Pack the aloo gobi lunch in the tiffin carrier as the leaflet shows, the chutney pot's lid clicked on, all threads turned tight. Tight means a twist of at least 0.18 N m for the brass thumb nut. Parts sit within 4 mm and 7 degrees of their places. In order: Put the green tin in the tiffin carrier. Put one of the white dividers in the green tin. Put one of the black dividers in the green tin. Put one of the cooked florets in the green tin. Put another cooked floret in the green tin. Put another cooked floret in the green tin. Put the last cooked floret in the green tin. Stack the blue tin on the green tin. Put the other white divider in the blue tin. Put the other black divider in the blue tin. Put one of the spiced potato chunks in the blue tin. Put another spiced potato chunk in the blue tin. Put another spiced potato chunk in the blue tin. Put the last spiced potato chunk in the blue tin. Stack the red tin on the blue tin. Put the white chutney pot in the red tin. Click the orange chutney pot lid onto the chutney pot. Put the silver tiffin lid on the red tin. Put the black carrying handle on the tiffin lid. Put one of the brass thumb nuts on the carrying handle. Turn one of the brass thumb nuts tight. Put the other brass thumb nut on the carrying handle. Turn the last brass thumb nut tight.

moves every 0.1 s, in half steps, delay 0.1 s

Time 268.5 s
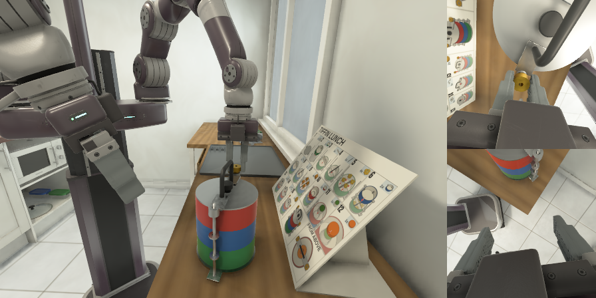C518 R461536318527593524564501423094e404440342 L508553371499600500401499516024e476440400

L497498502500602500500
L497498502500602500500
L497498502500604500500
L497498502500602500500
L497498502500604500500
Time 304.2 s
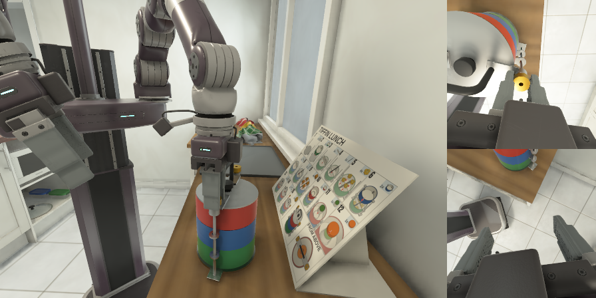C518 R447530317532592522554501416094e393432344 L497553331499600500467500406024e468452379

L497498502500606500500
L497498502500606500500
L498498501500606500500
L498498501500606500500
L498498501500606500500
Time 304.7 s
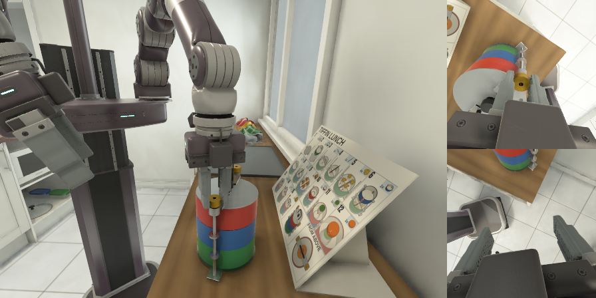C518 R447530317532592522554501416094e393432344 L497553331499600500402500478024e468453379

L498498501500606500500
L498498501500606500500
L498498501500606500500
L498498501500606500500
L498498501500606500500
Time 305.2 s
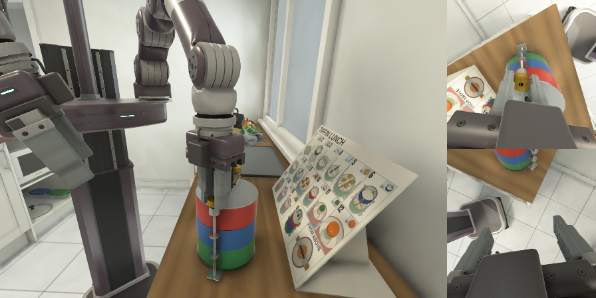C518 R447530317532592522554501416094e393432344 L497553331500600500430499572024e468453379

L498498501500606500500
L498498501500606500500
L498498501500606500500
L498498501500606500500
L498498501500606500500
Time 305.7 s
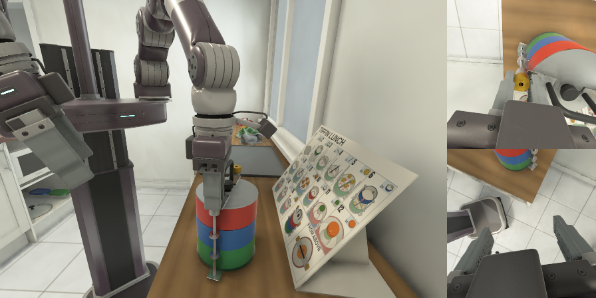C518 R447530317532592522554501416094e393432344 L497553331500600500524500597024e468453379

L498498501500600500500
L498498501500562500500
L498498501500520500500
hold
hold
